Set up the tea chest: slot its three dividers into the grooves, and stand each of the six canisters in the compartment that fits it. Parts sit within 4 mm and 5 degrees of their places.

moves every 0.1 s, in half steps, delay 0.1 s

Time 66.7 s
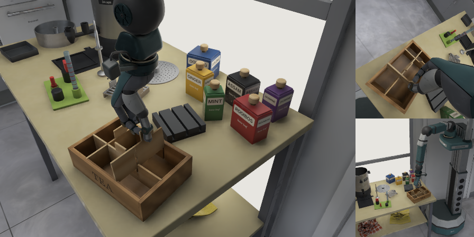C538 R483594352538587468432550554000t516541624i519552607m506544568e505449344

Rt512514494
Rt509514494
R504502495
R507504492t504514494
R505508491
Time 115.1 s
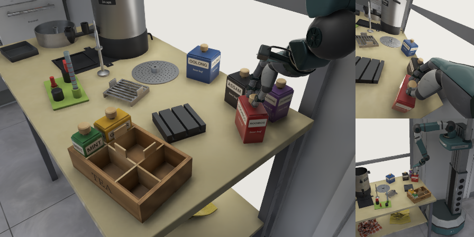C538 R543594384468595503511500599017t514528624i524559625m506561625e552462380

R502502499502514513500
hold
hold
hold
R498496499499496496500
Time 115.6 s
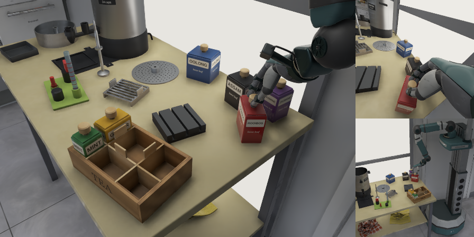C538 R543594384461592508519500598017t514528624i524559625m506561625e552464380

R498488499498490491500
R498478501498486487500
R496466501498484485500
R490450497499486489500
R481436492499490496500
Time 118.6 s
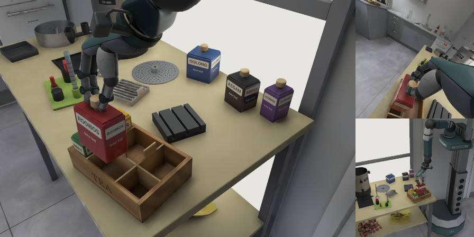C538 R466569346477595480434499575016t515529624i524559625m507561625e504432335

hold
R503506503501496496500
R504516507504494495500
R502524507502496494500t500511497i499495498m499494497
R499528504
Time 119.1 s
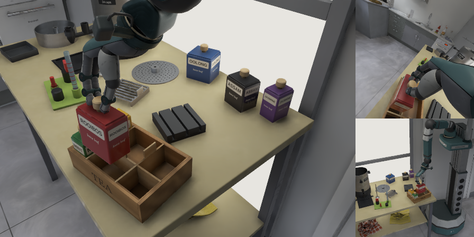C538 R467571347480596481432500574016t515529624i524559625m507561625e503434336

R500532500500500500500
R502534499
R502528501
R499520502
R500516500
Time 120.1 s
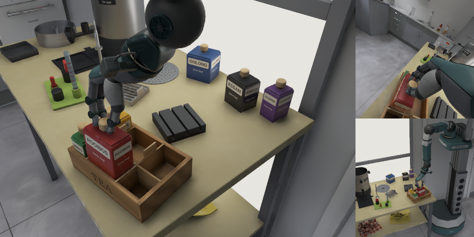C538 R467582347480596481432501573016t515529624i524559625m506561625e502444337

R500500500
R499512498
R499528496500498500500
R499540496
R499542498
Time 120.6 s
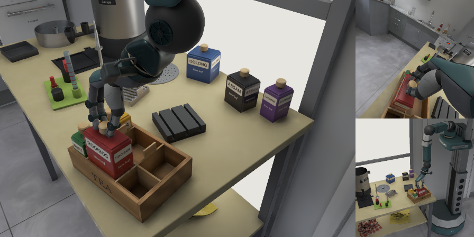C538 R466585346480596481432501573016t515529624i524559625m506561625e501449337

R498534499
R500524500
R501512498
hold
hold
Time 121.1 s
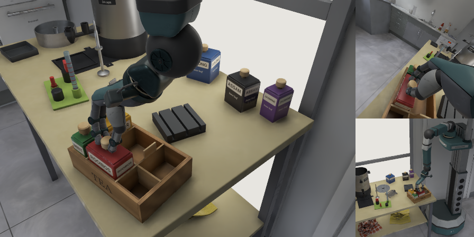C538 R466592346480596481431500573016t515529624i524559625m506561625e501454337

hold
R500498500t499506498i500498499m500497499
R500496500t499500500i500499500m500499500
R500490500t500498500i500502500m500502500
R500484500t500496500i500504500m500504500
R500486500t501491500i501513500m500512500
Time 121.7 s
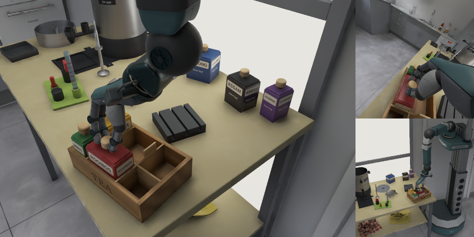C538 R466590346480596481431500573022t514526624i524561625m506563625e501452337

Rt501486499i500516500m500515500
Rt501492500
Rt500497500i499506500m501505500
R500498500
R500480500
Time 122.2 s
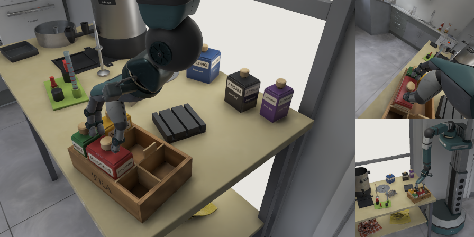C538 R466590346480596481431501573047t515515624i524577625m506577625e501452337

R501464502502498499500
R509464519510490495500
R519476539519484491500
R531484564522488490500
R541486586519494491500
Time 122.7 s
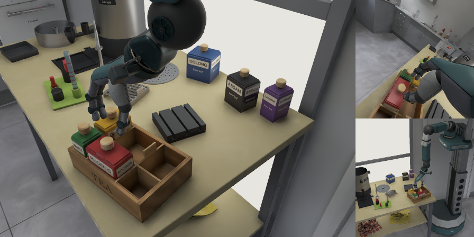C538 R470583354486599490426496567047t515515624i524577625m507577625e504444341

R546490595517502491500
R549492600515504492500
R549494600513506491500
R548496602512508493500
R551498601511508493500
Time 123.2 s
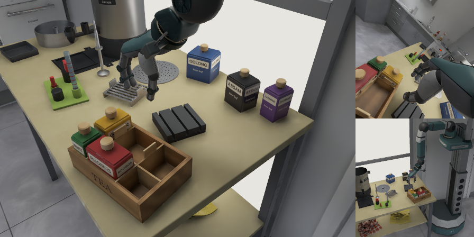C538 R482581379493600503428493569047t515515624i524577625m507577625e514442355

R551500601511508491500
R550498603509508490500
R550500603509508490500
R551500601509506490500
R551502601509506490500
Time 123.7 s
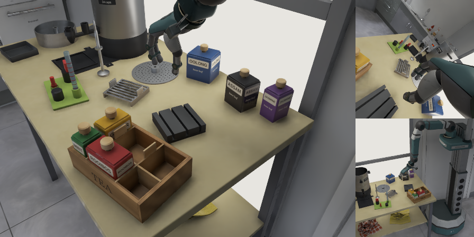C538 R494581405502599511432493573047t515515624i524577625m507577625e526444366

R549502600509504490500
R549504600509504490500
R549504600510502488500
R549506600510500488500
R549508600510496486500
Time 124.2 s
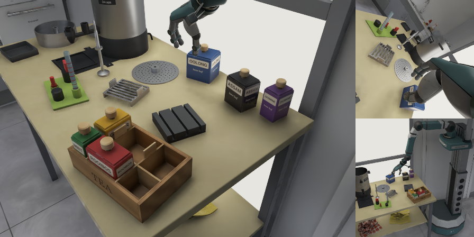C538 R507582431512598519433494574047t515515624i524577625m507577625e538449374

R548510598509494484500
R544512589510488480500
R538514576513484479500
R525514549512484483500
R512510522508486488500
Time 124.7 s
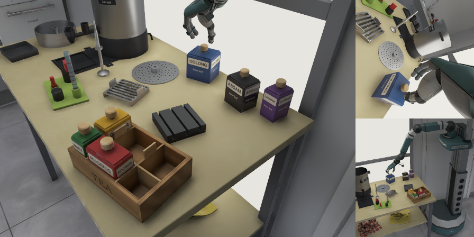C538 R517585452525592529425499566047t515515624i524577625m507577625e545460378

R504504507504492493500
hold
hold
hold
R501516498t500507500i500496500m500496500
R501532498
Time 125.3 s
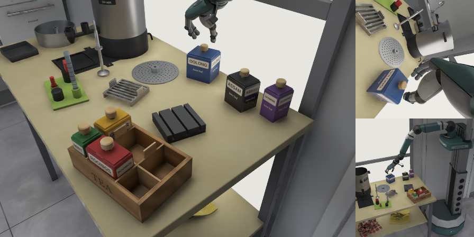C538 R518586453526591532423500564046t515516624i524577625m507577625e545462378

R500540500t500506500i500496500m500496500
R500536500t500504500i500496500m500496500
R500522500t500504500i500496500m500496500
Rt500504500i500496500m500496500
R500500500t500504500i500496500m500496500
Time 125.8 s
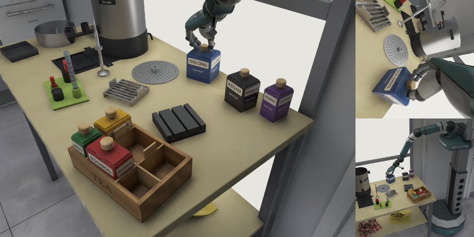C538 R518593453527591532423500564031t515524624i524570625m507570625e546470377

Rt500504500i500496500m500496500
Rt500504500i500496500m500496500
Rt500504500i500496500m500496500
Rt500499500i500496500m500496500
Ri500496500m500496500
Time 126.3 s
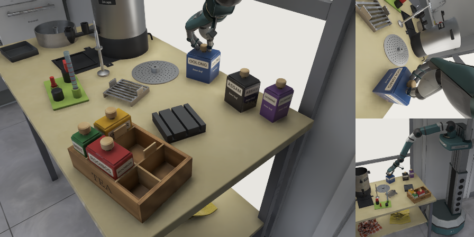C538 R518594453526591532423500564020t515529625i524564625m507564625e546470377

Rt500502499i500501500m499500500
Rt500508498i500500499m500500499
R500500500497504503500t501512497i499498499m500498499
R501498502494510507500t501512497i499495499m500495498
R501498504488520513500
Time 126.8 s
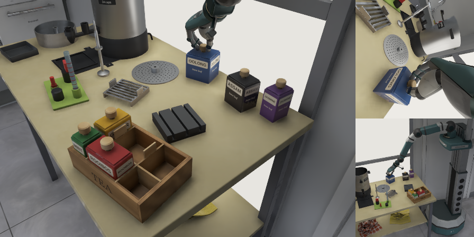C538 R518594453526592529425500566018t516531624i524564625m506564625e546470377

R503498505485526516500t500509498
R503498503482528518500
R503498503484530518500
R503498503486530519500
R503498503488532519500
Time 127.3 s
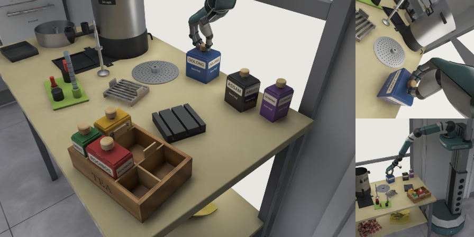C538 R518593453515598511444500583017t514531624i524563625m506563625e548470377

R503498503488532519500
R503500503490532520500
R503500503492532520500t503510498
R504500501492532520500
R504500501494532521500
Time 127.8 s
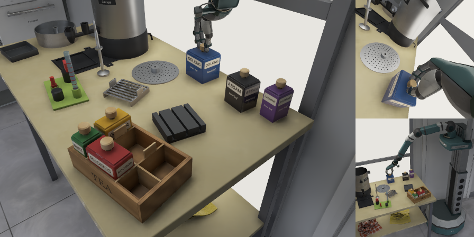C538 R518593454498600500469500595017t515531624i524563625m506563625e549470378

R504500499496532522500
R504500499495532524500
R504500499497532524500
R506500500499530523500
R507502498499530523500
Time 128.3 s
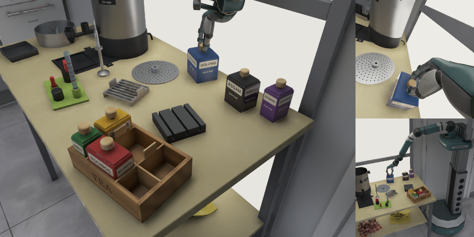C538 R518593454477597500497500600017t515531624i524563625m506563624e550470378

R504502499501530525500
R503502497503528526500
R503500497502522520500
R502500499502514515500
R502500501500508508500
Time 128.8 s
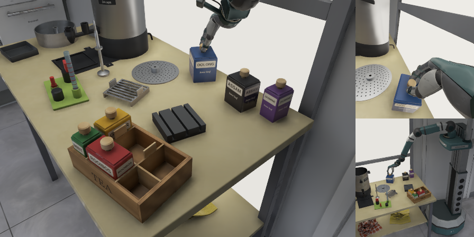C538 R519593454460591508518500598017t516531624i524563625m506563624e551471379

Rt501506498i499496499m500498500
R500500500500500500500
hold
hold
R498496499499496496500
R498488499498490491500
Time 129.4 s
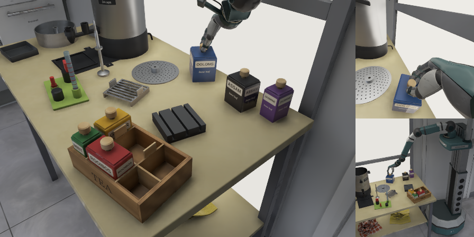C538 R519593454460591507519500598018t516531624i524564626m506563625e551470379

R496474501498486487500
R496462501498484485500
R494446492499488489500t501508498i500495498m500497499
R491438481499492496500t501509498
R477442451500492500500t501510497
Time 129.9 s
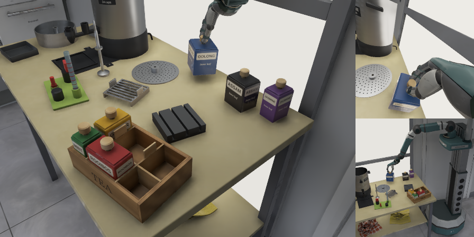C538 R518583452468595503508500600017t516531624i524563625m506563625e550458379

R465454423500488500500i499494498m500495498
R457464406500486500500t501510497
R457468401500486500500
R455472399498484499500
R453474400498482499500
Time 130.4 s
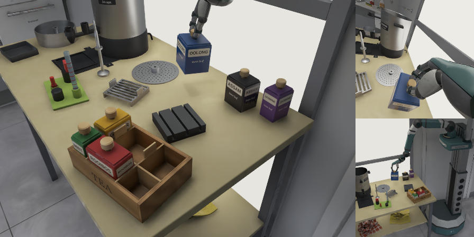C538 R509573429468595500496499600017t516531624i524563625m506562625e542441375

R451476400498482499500
R453476400500482500500
R453476400500480500500
R453478400500480500500
R451480400498480499500
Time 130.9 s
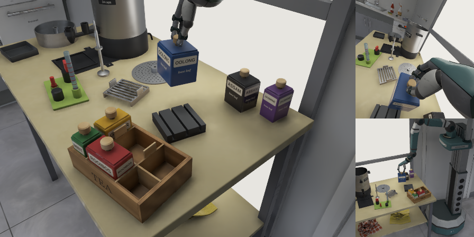C538 R498567404470595495479499598017t516531624i524563625m506562625e531432367

R452480398498478499500
R452482398500478500500
R453484398500476500500
R453486398500476500500
R453486398500474500500
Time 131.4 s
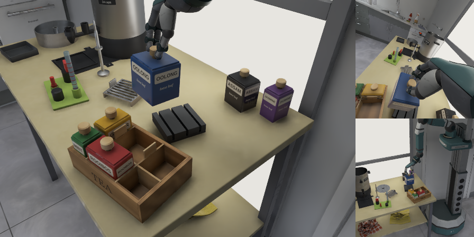C538 R486563378472595489460499592017t516531624i524563625m506562625e520426355

R454490403500476500500
R458496410500476500500
R468504432500482500500
R480510456500488500500
R489514480
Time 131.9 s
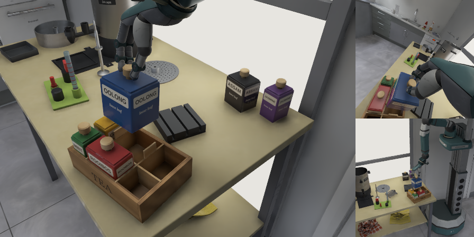C538 R478563359475595485444499583017t516531624i524563625m506562625e511426344

R496516493
R499516498
R501514498
R500514500
R500514500
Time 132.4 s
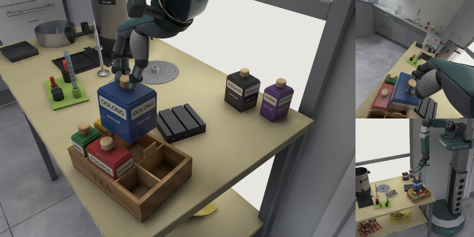C538 R477567358474595484444499583017t516531624i524563625m506562625e510430345

R500508500
hold
hold
R505506506499500498500
R507516511499502496500
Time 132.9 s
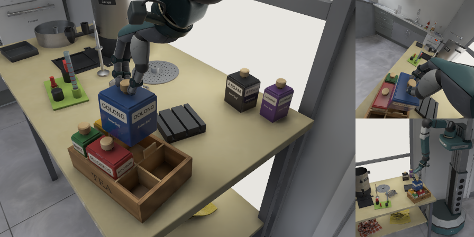C538 R477569358475595484444499583017t516531624i524563625m506562625e509432345

R505524510
R503528505
R502534501
R500534500
R500530500
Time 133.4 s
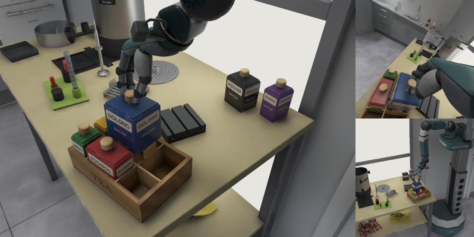C538 R478577359476596484444500583017t516531624i524563625m506562625e508439347

R500520500
R502516501
R502514501
hold
R500502500
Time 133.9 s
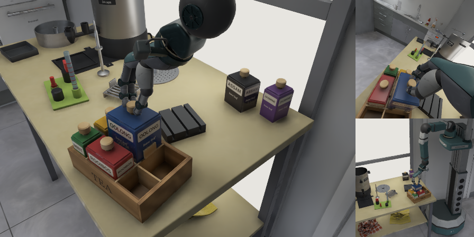C538 R478582359476596484444500583017t516531624i524563625m506562625e508444347

hold
hold
R499512498
R497528497500498500500
R497540495
R499542496
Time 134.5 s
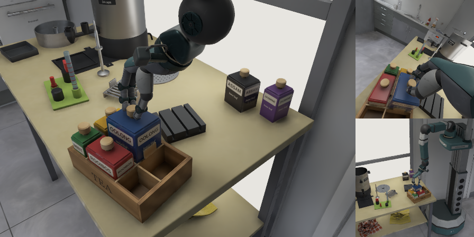C538 R478585359476596484444500583017t516531624i524563625m506562625e507449347

R499534498
R498522499
R500510500
hold
hold
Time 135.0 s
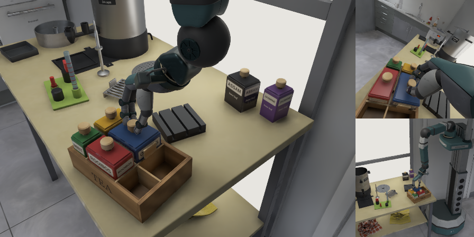C538 R477592359476596484444500583017t516531624i524563625m506562624e507454347

Rt501505499i499497499m500498500
R500496500t500499500i500499500m500499500
R501490498t500498500i500502500m500502500
R501484498t500496500i500504500m500504500
Rt500490500i500511500m500512500
R500496500t500488500i500513500m500513500
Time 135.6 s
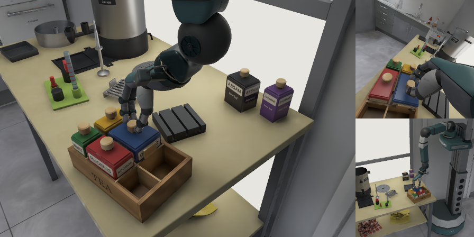C538 R477590358476596484444500583024t516527624i524566625m506566625e507452347

R500500500i500509500
hold
hold
R500488500
R500470500
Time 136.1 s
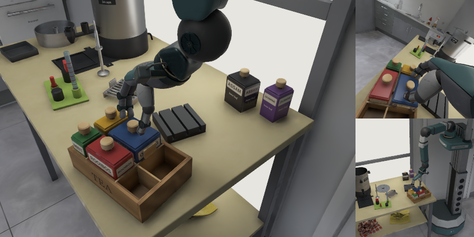C538 R477590358476596484444500583046t516516624i524577625m506577625e507451347

R520462510499506502500
R549466523499516504500
R574476537497524503500
R587486543497528503500
R592492547499530504500
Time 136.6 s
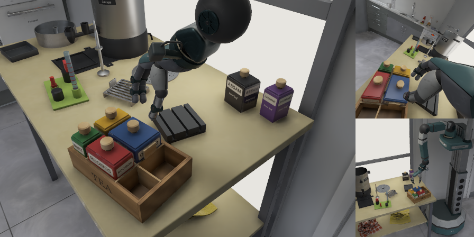C538 R488582364472595485454500589046t516516624i524577625m506577625e513445355

R595496545499530502500
R595496545499530502500
R594498547499530502500
R592500547499530502500
R592500547499532502500
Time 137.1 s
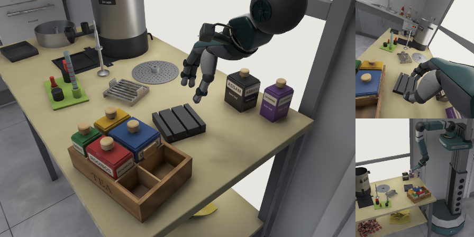C538 R511581376467594493480500598046t516516624i524577625m506577625e529446368

R593502545499532502500
R595502545501532502500
R593504545501532502500
R593504545500532500500
R593506545500530500500
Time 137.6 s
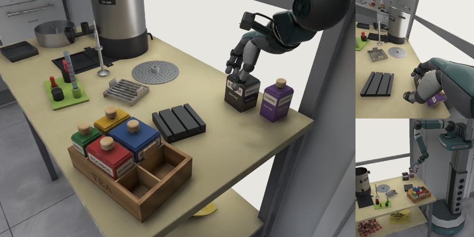C538 R534581387464593503508500600046t516516624i524577625m506577625e548448379

R593506545501532502500
R591510544501532502500
R589512544501530502500
R575516535501526502500
R556516523501520502500
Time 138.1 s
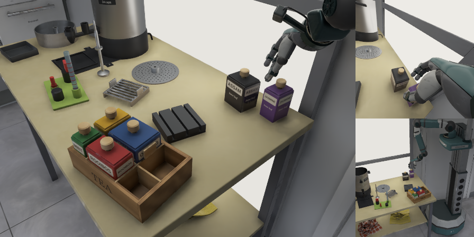C538 R557584399464592513535500594046t516516624i524577625m506577625e568451383

R533512514501512502500
R515506507
hold
hold
R502502499t499502500i499499500
